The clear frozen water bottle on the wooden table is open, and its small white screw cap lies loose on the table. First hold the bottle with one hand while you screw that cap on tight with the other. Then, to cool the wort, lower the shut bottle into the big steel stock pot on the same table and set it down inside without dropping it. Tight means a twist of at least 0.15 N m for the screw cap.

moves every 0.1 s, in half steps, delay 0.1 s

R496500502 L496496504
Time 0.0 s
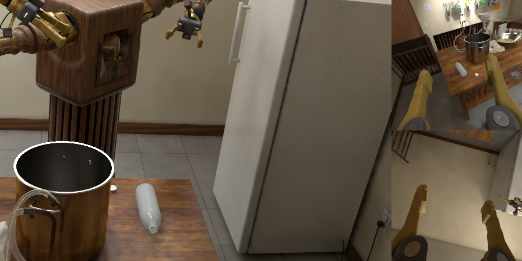C527 R427637622584554505492503600100e345668652 L509665734485515402401491514100e519645865

R504508506496496502500 L496502498500500502500
R516528509488488506500 L498512490502500508500
R537558515479476515500 L497530478503500520500
R555590520467466521500 L499548464505498530500
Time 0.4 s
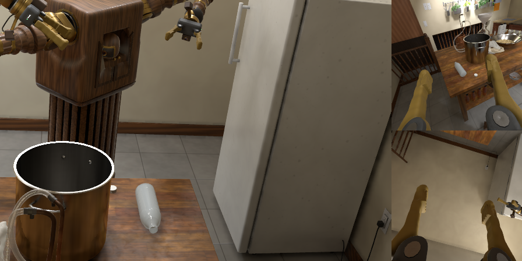C527 R429640622583556506487507599100e345669652 L509667732485515402402488514100e520646863

R569612525459456528500 L498566450506498540500
R575624527455452530500 L498576442506498546500
R577628527453450530500 L496584436506498550500
R577630527451448530500 L495588434506500552500
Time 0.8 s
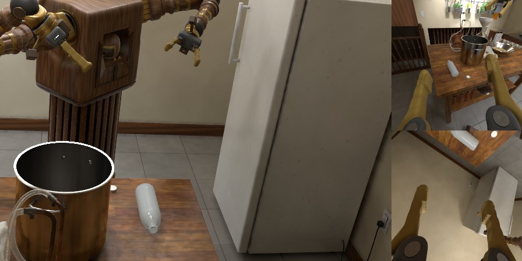C527 R442660626570571510461526588100e347668651 L509678723482515403407465512100e528655854

R577630527451448532500 L497590432506500554500
R577628527451450532500 L497590432506498554500
R579628527451450532500 L497590432506498554500
R579628525451450530500 L495590432506498554500
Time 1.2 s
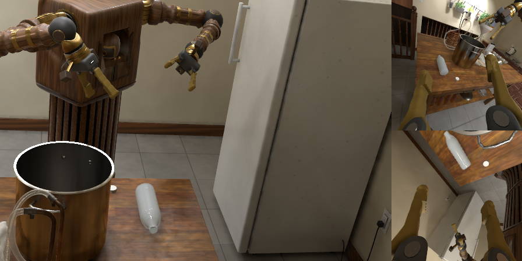C527 R456683630552585506431537562100e353663647 L509694711478512403423437510100e534674841

R579628525451448530500 L495590432506498554500
R579628523451450530500e647456464 L495590432506498554500
R579628523451450532500e661466470 L495590432506498552500
R581628523451450530500 L495590434506498552500
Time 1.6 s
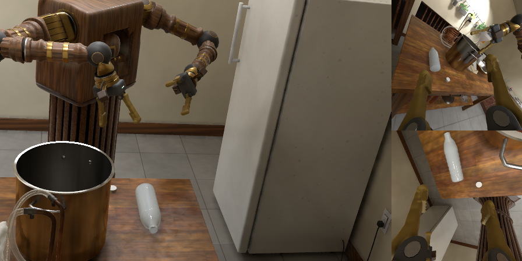C527 R470705633535594493410535526100e368656642 L509709699475508403447416507100e533693829

R579628519453452528500 L495588434506498552500
R575630513457456526500 L495588434508500552500
R566632501465464521500 L496584436506500550500
R558634490473474515500 L496578440506498546500e461550411
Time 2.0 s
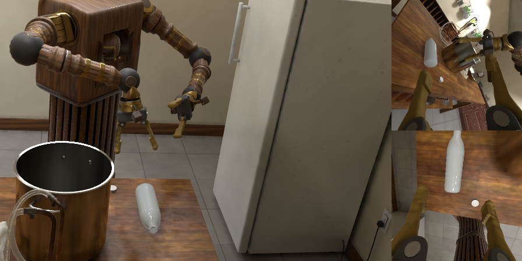C527 R484728636522595476402521492100e393653639 L509725687474504404475403503100e527708818

R543618482482484509500 L496564450505498538500e463538421
R527594481 L495546464505498530500
R513558483 L495528480503500518500
R504528492498500498500 L496514492
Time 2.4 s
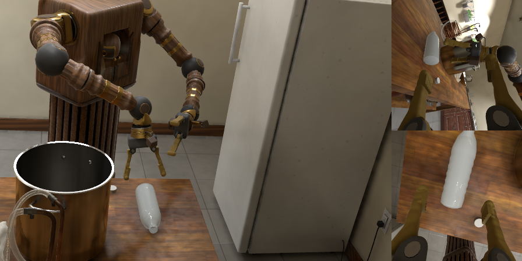C527 R491748633519593469403513480100e410659640 L510735678474500403498400500100e520717808

hold
hold
hold
hold
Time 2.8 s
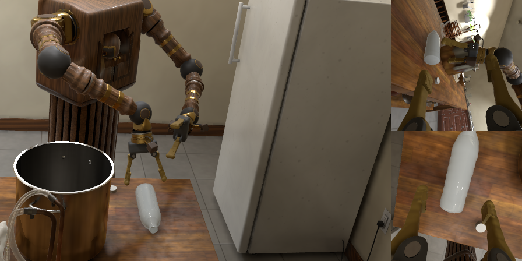C527 R492751632520593469403514480100e412661641 L510737677474500403500400500100e519717806

hold
R494496502 L494496504
hold
R494496502
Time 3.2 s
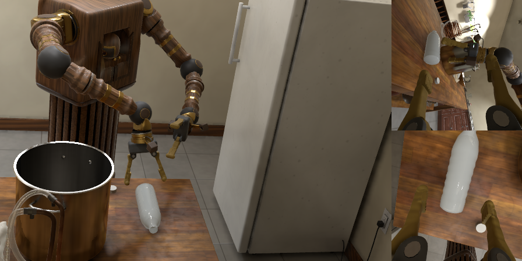C527 R492750632520593469403514480100e412661641 L509736677474500403500400500100e519717806

L494498504
hold
hold
hold
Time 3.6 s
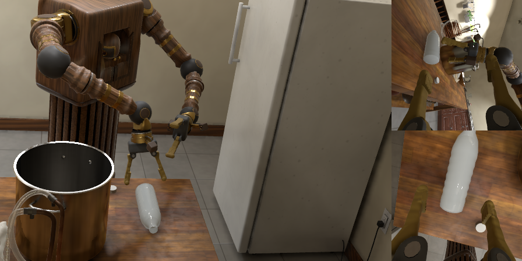C527 R492750632520593469403514480100e412661641 L509736678474500403500400500100e519717806

R498512498e528526507
R502528494498500500497
R507552486
R511566482500500500490
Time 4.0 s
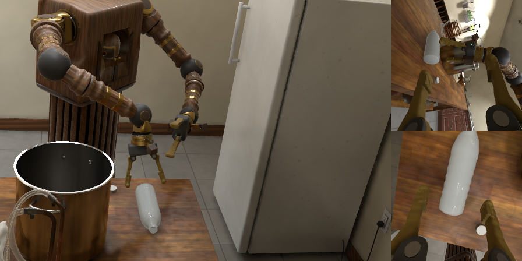C527 R492753631520593469403514480097e412663641 L509736678474500403500400500100e519718806

R509568482
R507558484500500500493
R504546488
R502534490
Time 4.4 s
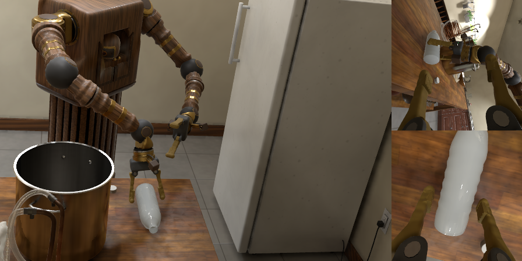C527 R495765628519593469403514481080e417669642 L509736678474500403500400500100e519718806

R500522496
hold
hold
R494498502498500500466
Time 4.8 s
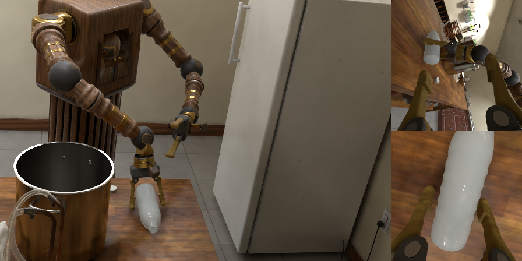C527 R496768626520593469403514480080e420672643 L509736678474500403500400500100e519718806

hold
hold
hold
hold
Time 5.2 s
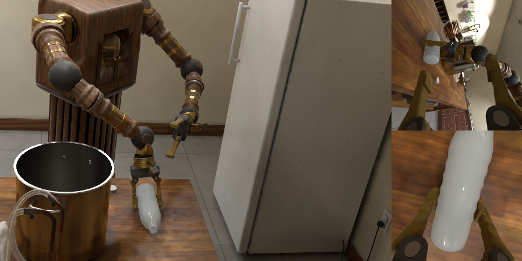C527 R496768626520593468403514480059e420672643 L509736678474500403500400500100e519718806

hold
hold
hold
R494478508500492502500
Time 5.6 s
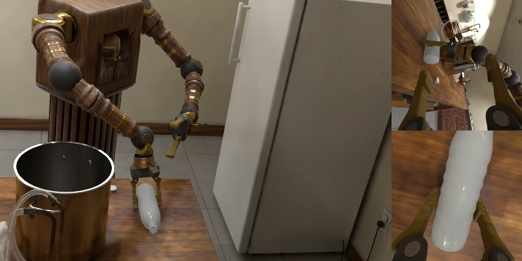C527 R496768626520593468403514480057e420672643 L509736678474500403500400500100e519718806

R493456516498482502500
R493428530496466502500
R492412546494452504500
R490418560494442506500e494466498
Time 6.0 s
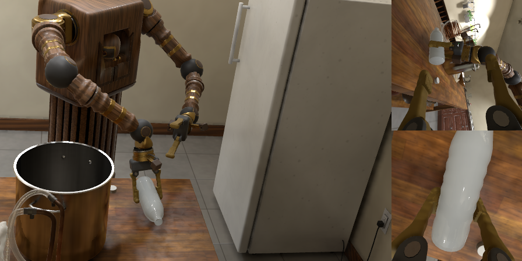C527 R495761629523593470406513468057e417668642 L509736677474500403500400500100e519718806

R491432566494438508500e498476500
R489448570494438506500
R491454572494436506500
R489458574494436506500
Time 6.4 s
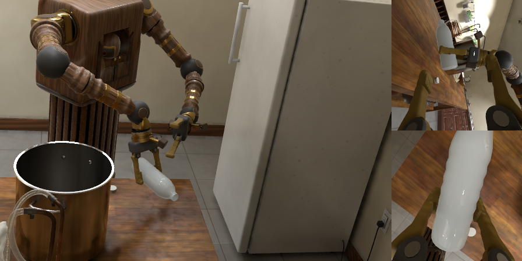C527 R494749642530593478427507432057e410660640 L509736677474500403500400500100e519717806

R489460576494436506500
R489460574494438506500
R489462570494440506500
R488466560494450506500
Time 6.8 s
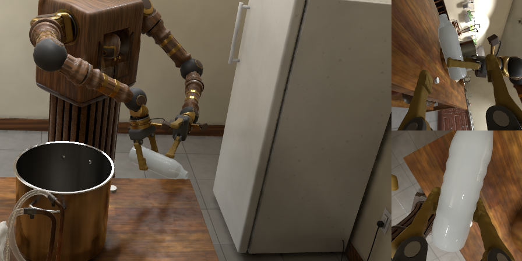C527 R493744653532594486454503411057e409656640 L509736677474500403500400500100e519717806

R490474546496462504500
R493482528498478502500
hold
hold
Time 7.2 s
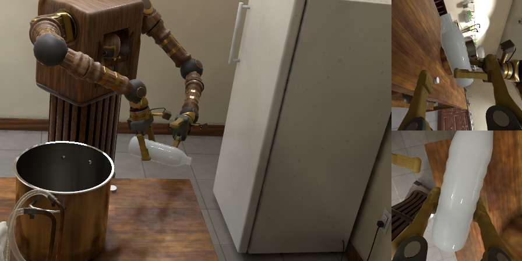C527 R493740660532594491474500404057e409652641 L509736678474500403500400500100e519717806

hold
hold
R494496504498500498500
L494498492
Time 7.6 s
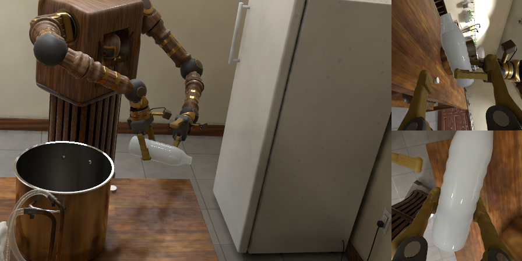C527 R493740660532594491474500403057e409652641 L509736677474500403500400500100e519717806

L491500474500500502500
L484500449502498504496
L477500421
L473498409502500502489
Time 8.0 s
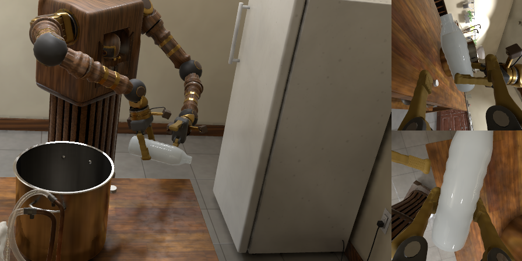C527 R493740660533594491474500403057e409652641 L508737672474500403501400500097e518717802

L473498413500500502500
L475496429500500500491
L478496447
L483496467
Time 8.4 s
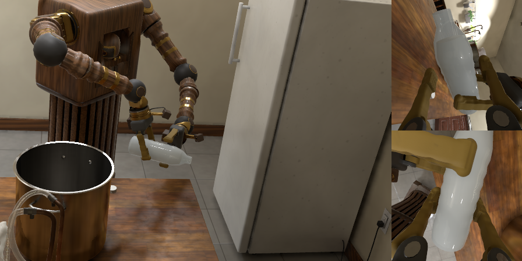C527 R492740660533594491474500403057e409652641 L505737656474500403502400500080e513716786

L487498484
hold
hold
L494498504500500500466
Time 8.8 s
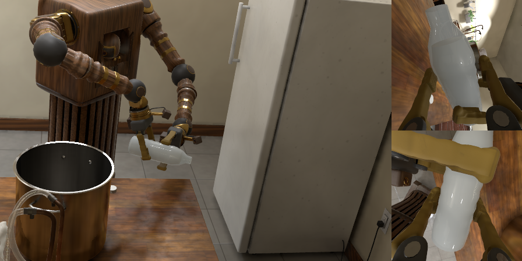C527 R492740660533594491474500403057e409652641 L503737653474500403502400499080e511715781

hold
hold
hold
R496496502
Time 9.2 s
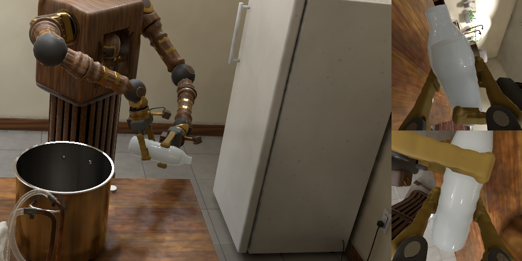C527 R492740660533594491474500403057e409652641 L503737653474500403502400499060e511715781

hold
hold
L494498506
hold
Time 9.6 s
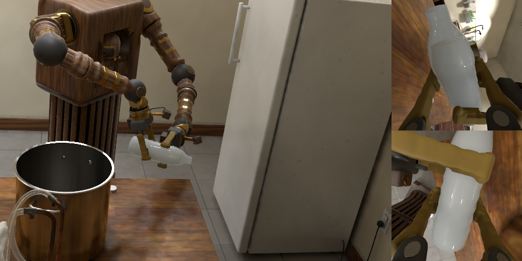C527 R493740660533594491474500403057e409652641 L503737653474500403502400499060e511715781

hold
R496500502500500500531
hold
hold
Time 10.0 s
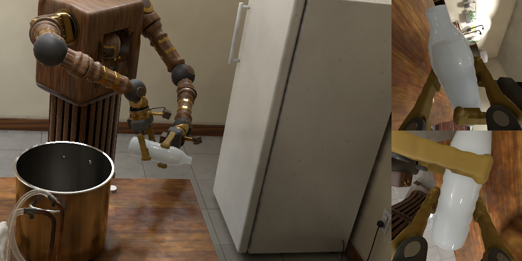C527 R493740660533594491474500403067e409652641 L503737653474501403501400499057e511715781

R494500504
hold
hold
R490490504
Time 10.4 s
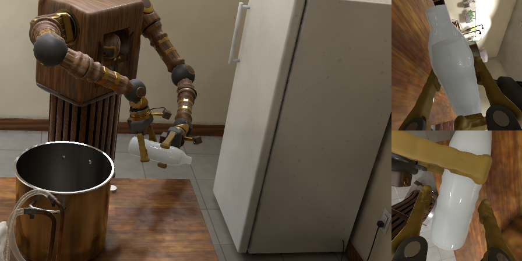C527 R493740660533594491474500403088e409652641 L503737653474500403501400499057e511715781

R486474507
R474448507e492490500 L494496504500500496500
R462424507500500502500e478480501 L494496504497500486500
R444426496502500512486e468478499 L494496504493500472500
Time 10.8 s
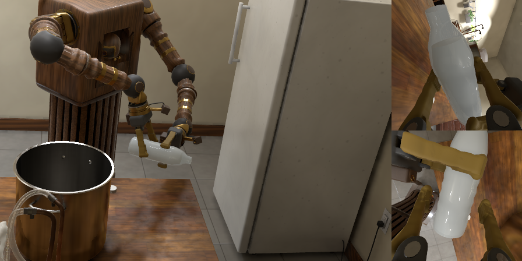C527 R491735660533594491474500403088e406651641 L503737653474500403500400500057e511715781

R421452477507500528500 L494496504488500458500
R406494462512500540477 L494496504486500446500
R402530452514500546500 L494498504484500439500
R412564453512500542492 L494498504484500437500
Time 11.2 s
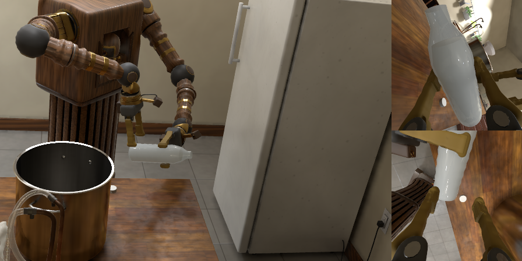C527 R478728656518598495474500403062e397647640 L503737653474501403473404506057e510716781

R431588463509500532500 L494496504482500437500e477506477
R451604476505500520500 L496494504482500437500
R467610485 L496496506484500437500
R478602491498500504496 L496496506484500437500
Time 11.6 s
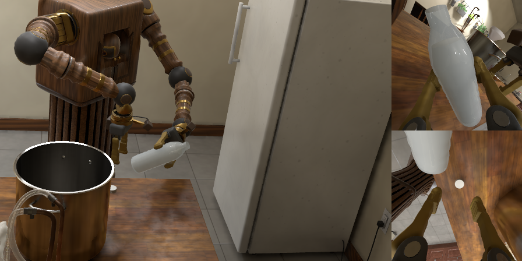C527 R468743649501600501474501403056e396652639 L503737653474500403439423516057e508718781

R484582495498500500500 L496496504484500437500
R488554498 L496496504484500437500
R492526500 L496496504482500437500
L496494504484500437500
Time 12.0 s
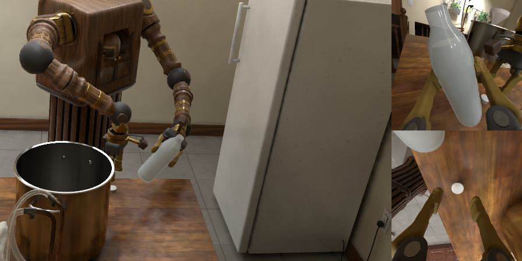C527 R466758648500600500475500403052e400659639 L503737653475500403412458523057e507720782

L496496506484500437500
L496494504486500444500
R494498502 L496496504488500454500
L496494504491500470500
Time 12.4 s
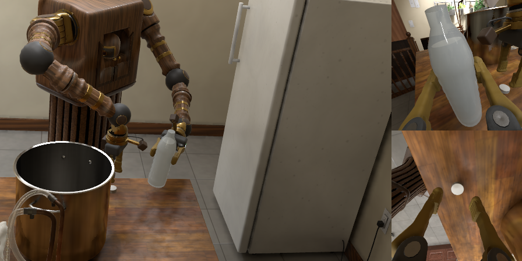C527 R466758648500600500475500403052e400659639 L503737653475501403403493525057e505721782

L498494504495500484500
hold
hold
hold
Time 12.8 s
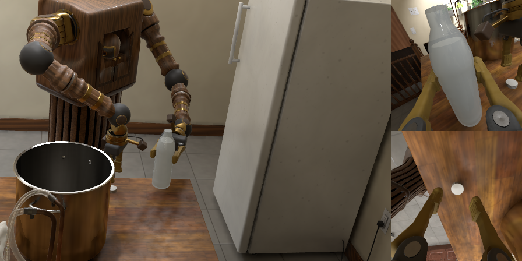C527 R465758648500600500475500403052e400659639 L504737653475500403403500525057e505721782

hold
hold
L496492504
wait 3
R494514502
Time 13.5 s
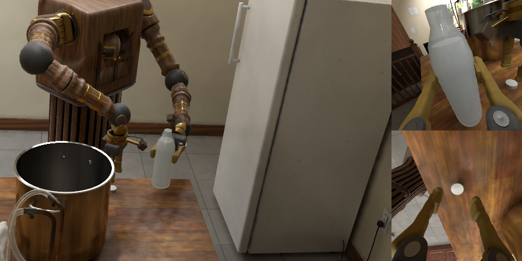C527 R465758648500600500475500403052e400659639 L503737653475500403403500525057e505721782

R492532500500500500497
R492554500
R492562500498500502495
R494556502
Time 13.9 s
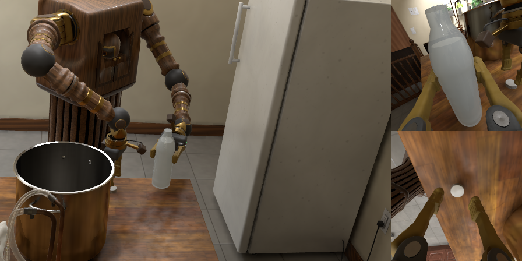C527 R465763648500600501475501403049e402661639 L503737653475500403403500525057e505721782

R494540502
R494520502
R494508502
hold
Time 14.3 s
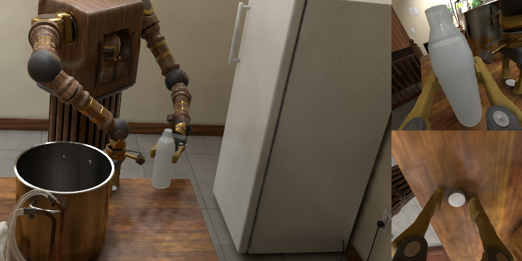C527 R465771648499600500475500403046e406665639 L503737653475500403403500525057e505721782

R496498504500500500473
hold
hold
R494498502
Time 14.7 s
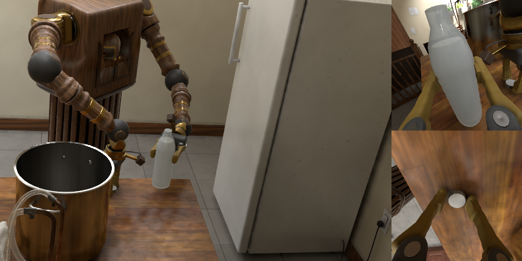C527 R465771648499600500475500403029e406665639 L503737653475500403403500525057e505721782

hold
hold
hold
hold
R496476502
